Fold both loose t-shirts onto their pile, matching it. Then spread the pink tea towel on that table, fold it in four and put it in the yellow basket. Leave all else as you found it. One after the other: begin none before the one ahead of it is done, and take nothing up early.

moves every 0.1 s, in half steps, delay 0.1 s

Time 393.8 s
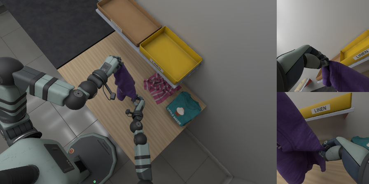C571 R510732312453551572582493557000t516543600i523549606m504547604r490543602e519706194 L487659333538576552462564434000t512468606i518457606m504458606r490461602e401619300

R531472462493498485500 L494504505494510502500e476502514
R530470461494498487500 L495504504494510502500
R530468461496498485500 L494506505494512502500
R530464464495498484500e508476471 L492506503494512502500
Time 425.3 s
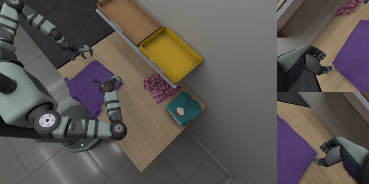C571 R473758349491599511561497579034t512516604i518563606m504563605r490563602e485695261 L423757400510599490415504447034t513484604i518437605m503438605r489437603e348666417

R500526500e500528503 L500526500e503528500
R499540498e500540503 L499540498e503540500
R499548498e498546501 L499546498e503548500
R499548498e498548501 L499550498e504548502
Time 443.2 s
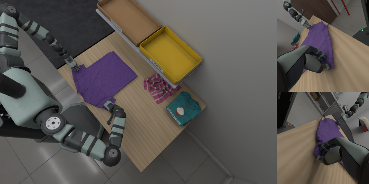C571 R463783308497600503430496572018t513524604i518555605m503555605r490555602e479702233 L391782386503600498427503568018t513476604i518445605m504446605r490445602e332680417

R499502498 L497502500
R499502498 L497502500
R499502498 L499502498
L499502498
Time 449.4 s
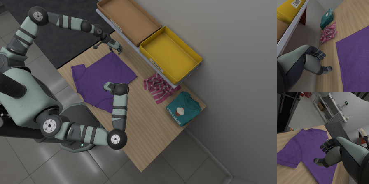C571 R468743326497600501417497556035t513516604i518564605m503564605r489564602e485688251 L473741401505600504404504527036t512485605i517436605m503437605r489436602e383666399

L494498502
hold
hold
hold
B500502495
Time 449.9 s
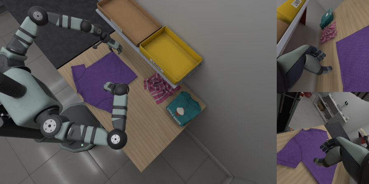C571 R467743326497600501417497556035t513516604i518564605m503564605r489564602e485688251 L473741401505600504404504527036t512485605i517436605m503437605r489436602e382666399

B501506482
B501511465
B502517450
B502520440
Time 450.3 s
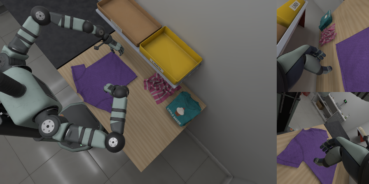C571 R468743320497600501423497563035t513516604i518564605m503564605r489564602e478688243 L480741394505600503407504536036t512485605i517436605m503437605r489436602e390666401

B503522435
B502521436
B502519441
B502515453
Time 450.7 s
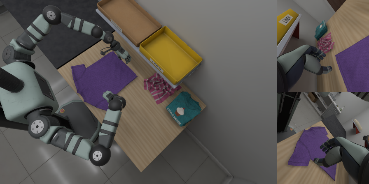C571 R466743309498600502435497576035t513516604i518564605m503564605r489564602e461688230 L491741380506600502414504551036t512485605i517436605m503437605r489436602e404666402

B501511467
B500505484
hold
R496498498502500499500
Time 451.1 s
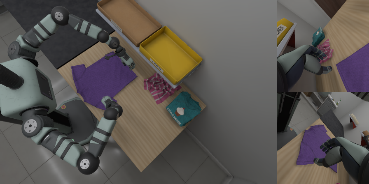C571 R464743304498600502441497581035t513516604i518564605m503564605r489564602e455688227 L495741372506600502419504558036t512485605i517436605m503437605r489436602e409666401

hold
hold
hold
hold
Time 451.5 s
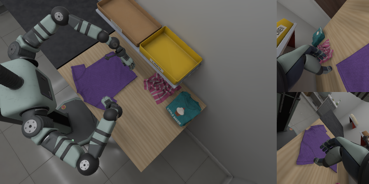C571 R465743303498600502441497581035t513516604i518564605m503564605r489564602e455688226 L495741372506600502419504558036t512485605i517436605m503437605r489436602e409666401

R496506501e502506503 L496506501e503510498
R497518500e502520503 L497518500e503524498
R498534501e502536503 L497534500e503540498
R498546501e504546505 L498546501e504550499
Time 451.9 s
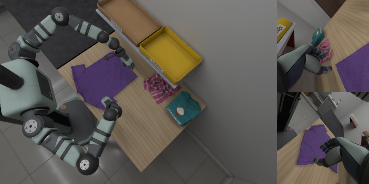C571 R464746303498600502441497581035t513516604i518564605m503564605r489564602e455692226 L495744372506600502419504558036t512485605i517436605m503437605r489436602e409670401

R498552501e502546503 L498552501e504552499
R497548500e502544503 L497548502e504550499
R497540500e502542503 L496540501e503546498
R496538501e502542503 L497538500e502544499
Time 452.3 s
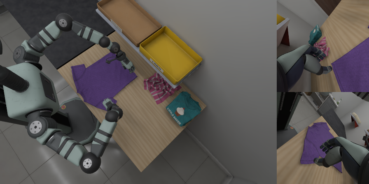C571 R465758303498600502441497581035t513516604i518564605m503564605r489564602e455702226 L495756372506600502419504558036t512485605i517436605m503437605r489436602e410680401

R496538501e502540503 L497538500e503544498
R498532501e502538503 L498532501e502540499
R498522501e502532503 L497522502e499534498
hold
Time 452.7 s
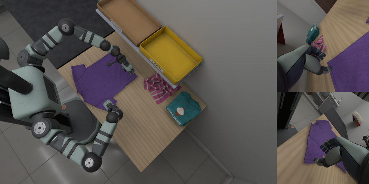C571 R465766303498600503441497581035t513516604i518564605m503564605r489564602e455710226 L495763372506600502419504558036t512485605i517436605m503437605r489436602e409688401

hold
hold
hold
hold
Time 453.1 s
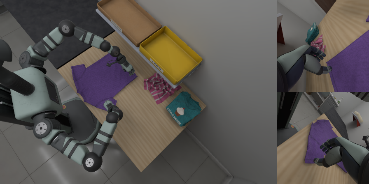C571 R464766303498600502441497581035t513516604i518564605m503564605r489564602e455710226 L495763372506600502419504558036t512485605i517436605m503437605r489436602e409688401

R497504502 L508506501500502500500
R497508505 L517512502
R496516508 L525522506498504501500
R495524509 L531532506498506501500
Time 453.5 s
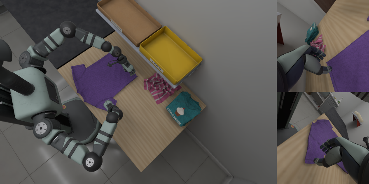C571 R464768304498600502441497581035t513516604i518564605m503564605r489564602e456711227 L499766373505600502420503560036t512485605i517436605m503437605r489436602e412692399

R495532509 L531540506498506501500
R495538507 L527544504498506501500
R497540502 L517544502499506498500
R498538501 L508542501499504498500
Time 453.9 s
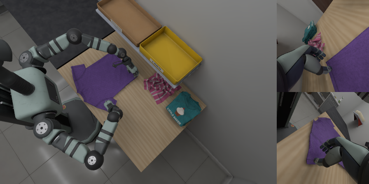C571 R464774306498600502441497581035t513516604i518564605m503564605r489564602e456714228 L505774374504600501422503563036t512485605i517436605m503437605r489436602e418703395

R497532502 L504532502
R497524502 L500524500
R497512500 L497512500
R497502500
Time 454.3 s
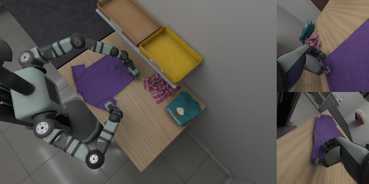C571 R464781306498600502441497581035t513516604i518564605m503564605r489564602e457716228 L506781374505600500423504564036t512485605i517436605m503437605r489436602e419707394

hold
hold
L497500500
R498502501 L497504500
R497506502 L497506500
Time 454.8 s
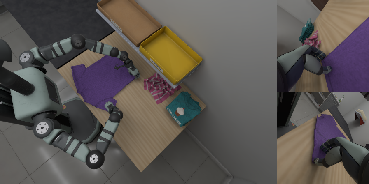C571 R464781306498600502441497581035t513516604i518564605m503564605r489564602e457716228 L506781374505600500423504564036t512485605i517436605m503437605r489436602e419708394

R496506501 L497506502
R497504500 L497504502
R497504500 L496504501
R497506502 L496506501
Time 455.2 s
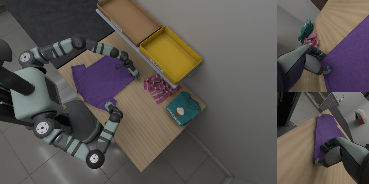C571 R464783306498600502441497581035t513516604i518564605m503564605r489564602e457716229 L506782374505600500423504564036t512485605i517436605m503437605r489436602e419709393

R497506502
R498506501501500502500
L498506501
Lt501501500
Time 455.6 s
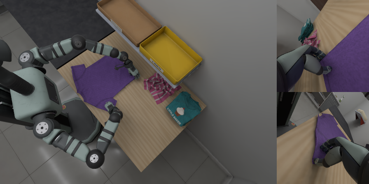C571 R464783306498600503441497581036t513515604i518564605m503564605r489564602e457717229 L506782374505600500423504564036t512485604i517436605m503437605r489436602e420709393

Rt500500501
L496508501
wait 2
Rt500501500
hold
Rt500502500r500498500 Li500501500r500502500
R497506502t500507499i499497500m500498500r500495500 L494506502t501494499i500504499m500502499r500506500
R495504504t501517497i499492499m500495499 L492506503t501484497i500509498m500505498
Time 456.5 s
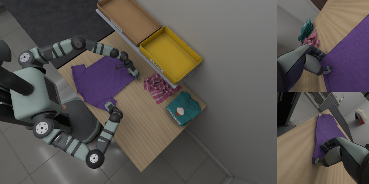C571 R464783306498600503441497581035t513515605i518563605m503563605r489561602e457717229 L506782374505600501423503564034t512484604i517438605m503437605r489439602e420709393

R495504504t502527492i499486497m500492498 L494506505t503474493i500514497m500508498
R495504504t503528489i500484495m500491497r500497500 L494504505t503473491i500515496m500509498r500503500
R495502504t502517493i500488497m500492498r500495500 L494502502i500511497m500508499r500504500
R495500504t501508497r500495500 L492500503t501490496i500509498m500507499r500505500
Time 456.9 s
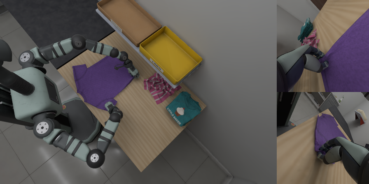C571 R463784307498600503441496581001t514539598i517551603m503555603r489557602e457717229 L505783375505600500423503564002t514462599i518449603m503446603r489443602e419709394

R494502502t500505499i500493499m500497501r500495500 L492502503t500494498i499508498r500505500
R495504504t501507498i500492498m501497500r500496500 L492504503t500494498i499509498r500505500
R495504504t500505498r500496500 L492504503t500496499i499508498m500502500r500504500
R495504504t501507498i499492498m500497500r500497500 L492506506t500494498i500509498m500503500r500503500
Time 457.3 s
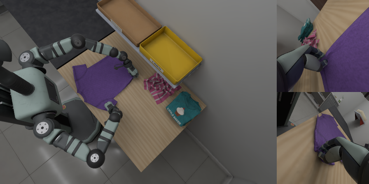C571 R463784307498600503441496581000t514539600i518550604m504551603r489551602e457717229 L504783375505600500423504564000t514462599i517449604m503450603r489449602e419708395

R495504504t500506498 L492508506r500503500
R494506505t501514494i499488496m500495499r500498500 L491508507t501488495i500513496m501505499
Rr500498500 L491508507r500502500
R495504504t502516492i500486495m500495498 L492508506t502484492i499515494m501506498
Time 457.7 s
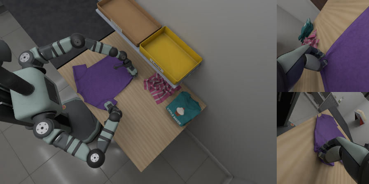C571 R462784308498600503441496581000t513539600i517550604m503549604r489548602e458717230 L504783376506600500423504564000t514462600i518450605m504451604r489453602e418708396

R495504504t503517491i500485494m500494498r500498500 L491510505t502483491i499516493m500507497r500502500
R497506505 L491508507i499517493
R495504504t502518491i500485494m501494498r500498500 L491508507t501483491r500502500
R495504504i500484494 L491508505t501482491m500506498
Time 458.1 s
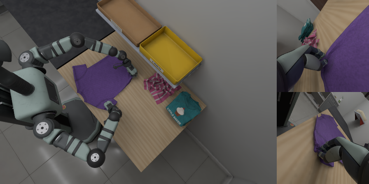C571 R462784309497600503441496581000t514539600i517550604m503548604r489546602e458717230 L503783376506600500423504564000t515461600i520450605m503453604r489454602e418707397

hold
Rt502519490m500493497r500499500
Ri498484493 Lt501482490i496518493m501507497r500501500
Rr500499500
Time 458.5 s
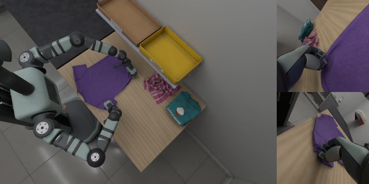C571 R462783309498600503441496581000t514539601i518549605m503547604r489545602e458717230 L503783377506600500423504564000t515461601i520450605m503454604r489456602e417707397

Ri498483493
L495508504501500502500i497519492r500501500
Lt501481489
Rt504520489r500499500
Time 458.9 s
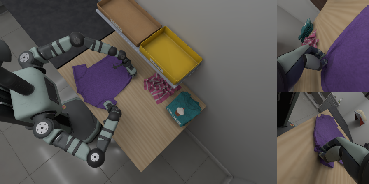C571 R461783309497600503441496581000t512539601i514550605m503547604r489544602e458717230 L503783377506600500423504564000t515461601i520450605m504454604r489457602e417707397

Lm500507497
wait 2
R498494504498500497500 L495504504500500500500t501480489r500501500
R495484507496500495500 L494500505
R490476510495500497500m501493497 L494496505499502498500
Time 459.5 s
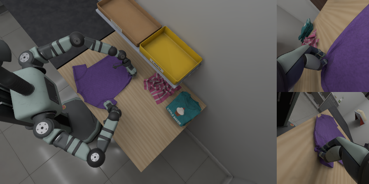C571 R461782309499600502441498581000t512539601i514550605m503547604r489543602e458716231 L502783377506600500423505564000t515461601i520450605m504455604r489458603e417707398

R486470511495500497500 L494490505498502497500
R486466514496500495500 L492486503498502497500
R482466516495500497500i502482492 L492484503498502497500i496519492
R481466518495500497500 L492484506496502495500
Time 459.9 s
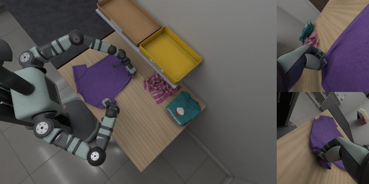C571 R459776312501600499441502581000t512539601i514550605m503547604r489543602e459712233 L502781378507600498424507565000t515461601i521450605m504455604r489458602e416705400

R477464523495500497500 L492484506496502495500
R474466526493500495500 L492484509496502495500m500507497
R473468527493498495500 L491484507495502497500
R470468529493498495500 L491486507495502497500r500501500
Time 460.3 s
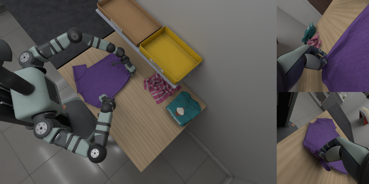C571 R455769316504600494441507580000t512539601i514550605m503547604r489543602e461708238 L501778379511599495426511566000t515460601i523452605m503455605r489458602e413703403

R468470533493500495500e514484540 L489486509496502495500t502480489
R466476535493500495500 L487488510496502495500
R463480537493500495500 L489490512496500495500m501508496
R463484540493500495500 L489492509496502495500
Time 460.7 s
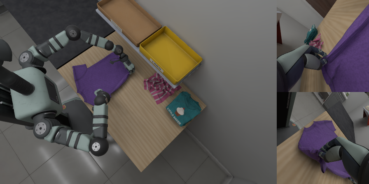C571 R447763324509599489441514579000t512539601i514550605m503547604r489543602e463703248 L499775381514599492427516566000t514460601i523453605m503455605r489459602e411702407

R463490540493498495500 L489492512496502495500
R461496538493498495500 L487496510495502497500
R461502538493500495500 L487498510495502497500
R461508538493500495500e504496563 L487500510496502495500
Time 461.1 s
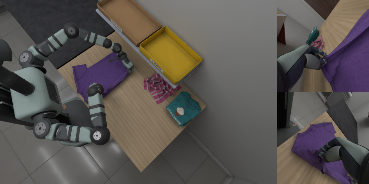C571 R439762333512598483441521578000t512539601i514550605m503547604r489543602e464699261 L497774383517598488428520567000t514460601i523453605m503455605r489459602e408703410

R465512536495500494500e501502563 L489502509495502494500
R466516535495500494500 L489504509496502495500
R466520532493498495500 L491504507496502495500
R468524528493498495500 L491506507496502495500
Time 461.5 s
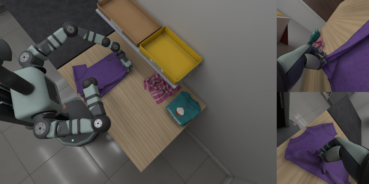C571 R433765340516597479442526577000t512539601i514550605m503547604r489543602e464699275 L495775385520597485430525567000t514460601i523453605m503455605r489459602e406704413

R473526527495500497500 L491508507496502495500
R477528523496500495500 L492506506496502495500
R479530519496500495500 L492508503496502498500
R480528516495500497500 L494508502498502497500
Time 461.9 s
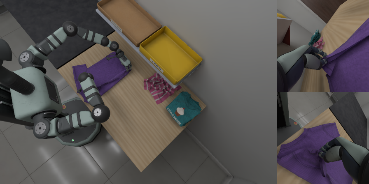C571 R427772346520595475442532575000t512539601i514550605m503547604r489543602e462700285 L493777387523596481432529567000t514460601i523453605m503455605r489459602e404707415

R483528514495498497500 L494508502498502497500
R486526511496500495500 L494506502498500497500
R489524509496500495500e494516525 L496506501498500497500
R491522507e495520522 L497506500498502497500
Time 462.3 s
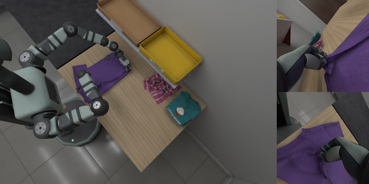C571 R425778349523593471443537574000t512539601i514550605m503547604r489543602e460703293 L493779388525595479433532567000t514459601i523453605m503455605r489459602e403709417

R492518503498498497500 L497506500498502497500
R496512501
hold
hold
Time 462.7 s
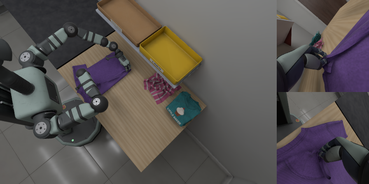C571 R424780350524592470443538573000t512539601i514550605m503547604r489543602e459705296 L492780388526594478435534568000t514459601i523453605m503455605r489459602e403710417

hold
hold
hold
R499498496 L501498494
L499498493
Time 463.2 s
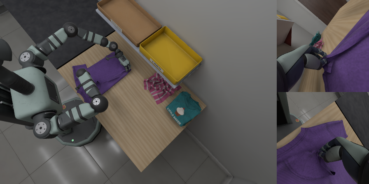C571 R424780350524592470443538573000t512539601i514550605m503547604r489543602e459704295 L493780388526594478435534568000t514459601i523453605m503455605r489459602e403710417

R499498496
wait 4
R499498498t503518491i502484493m501494498 Lt501485493i494515494m501506497r500499500
R497498500t503512495i502487495m501496499r500502500 L497496500t500498499i494507497m501501499r500495500
R496496501t501499500i502494498m501500500r500505500 L496496501t499508503i495502499m500498500r500494500
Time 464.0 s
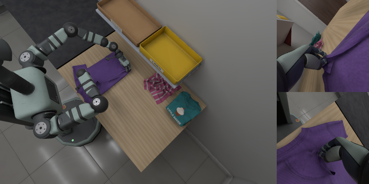C571 R424780350524592470443538573000t513539601i515550605m503547604r489544602e459704295 L493780387526594478434534568000t514460601i522452606m503454605r489457602e403710417

R494496502t500488503i502502500m501506501r500506499 L496496501t499514503i496496499m500494500r500491500
R492496503t499489503i502500500m500503501r500505500 L496496501t500511503i497499500m500497500r500496500
R494494505t499487502i501504500m500506500r500506500 L494494502t500510501i498495500m500495500r500495500
R494494505t500495501i500502500m500502500r500503500 L494494502t500503500i500498500m500498500
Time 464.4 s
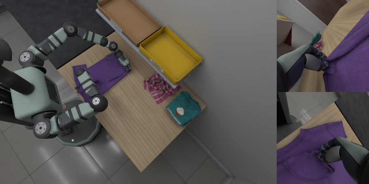C571 R423779351524592470443538573011t512528604i518551605m503551605r489551602e458704297 L492779388526594478435534568011t513473605i517449605m503449605r489450602e403710417

R492496503t500495500i500505500m500504500r500505500 L494494502t500504500i501495500m500496500r500494500
R491496505t500499500i500502500m500501500r500502500 L494496502t500501500i501498500m500499500r500498500
R491494505t500496500i500504500m500504500r500505500 L492494503t500504500i500496500m500496500r500496500
R492488506501502502500t500499500i500501500m500502500r500502500 L491488505t500501500i500499500m500498500r500499500
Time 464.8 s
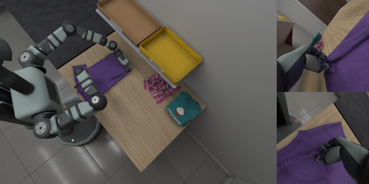C571 R421779352524592470443538573018t512524604i518554605m503554605r489554602e457703298 L491779389526594478434534568017t513476605i518446605m503446605r489446602e402709418

R492464506509502508500t500496500i500504500m500505500r500505500 L485474507504502505500t500504500i500496500m500495500r500495500
R492442506518500516500t500493500i500507500m500507500r500507500 L479458509508506507500t500507500i500493500m500493500r500493500
R499438498522504518500t500493500i500507500m500507500r500507500e524502443 L471454508511510507500t500508500i500492500m500493500r500492500
R509446493522510515500 L459462512509512508500
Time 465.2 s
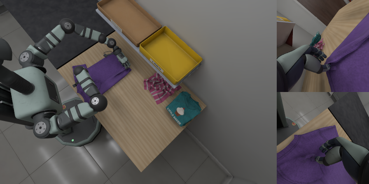C571 R420770355516596479441527576029t512519604i518560605m503561605r489561602e460702291 L487772391522596481435529571029t512481605i518440605m503440605r489439602e399701419

R533460484519516511500 L442470520510516510500
R558470477515520509500 L428478529510520510500
R579478471513522510500 L421484529510522510500
R591484466515522509500 L417486528510522510500
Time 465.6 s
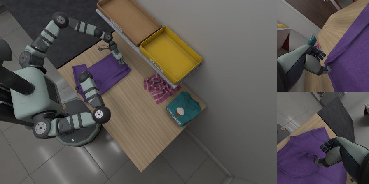C571 R429762351506599490450512586035t512516604i518563605m503564605r489564602e465703273 L474767397514598485443520580036t512485604i518436605m503437605r489436602e391692422

R593490469513522507500e507526415 L421486519510522510500e465468507
R588494479512520506500e501526438 L428488509509520511500e471472502
R582498491508522504500e500520462 L436490503508520507500
R578502499504522502500 L440490499505522503500
